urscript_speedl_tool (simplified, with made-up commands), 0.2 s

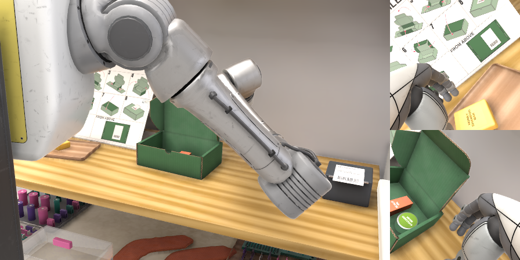R 115 388 1152, 1 99 13, 7 -13 99, 48, tips 13 19 134, 25 83 136, 7 83 135, -12 84 132. L -466 474 1391, 2 100 3, -48 3 -87, 69, tips 12 -8 134, 25 -94 135, 7 -93 135, -12 -95 132. Base. Camera 540, 1 31 95, 100 -3 0

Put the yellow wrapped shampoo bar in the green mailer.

right: speedl(in_tool([0.000, 0.000, 0.000, 0.00, 0.00, 0.00]), a=5)
right: rq_move(137)
right: set_thumb([0.000, 0.000, 0.000])
right: set_index([0.000, 0.000, 0.000])
right: set_middle([0.000, 0.000, 0.000])
right: set_ring([0.000, 0.000, 0.000])
left: speedl(in_tool([0.032, -0.005, 0.067, 0.02, 0.00, 0.09]), a=5)
left: rq_move(84)
left: set_thumb([0.000, 0.000, 0.000])
left: set_index([0.000, 0.000, 0.000])
left: set_middle([0.000, 0.000, 0.000])
left: set_ring([0.000, 0.000, 0.000])
set_base([0.000, 0.000, 0.00])
